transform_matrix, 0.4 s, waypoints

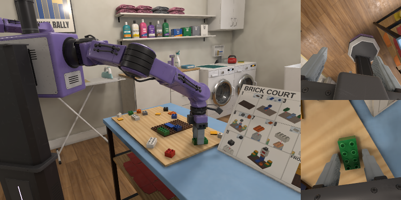R 159 -671 35, 0 0 -100, -94 -34 0, 46. L 478 292 387, 0 0 -100, 0 -100 0, 94. Camera -642 -679 444, 93 25 -27, 24 -97 -6
right matrix: 0.339 -0.941 -0.002 0.159 -0.941 -0.339 0.003 -0.671 -0.004 0.001 -1.000 0.035; gripper: 0.046
left matrix: 1.000 0.000 0.000 0.478 0.000 -1.000 0.000 0.292 0.000 0.000 -1.000 0.387; gripper: 0.094

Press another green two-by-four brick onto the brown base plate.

right matrix: 0.339 -0.941 -0.002 0.159 -0.941 -0.339 0.002 -0.671 -0.002 0.001 -1.000 0.034; gripper: 0.000
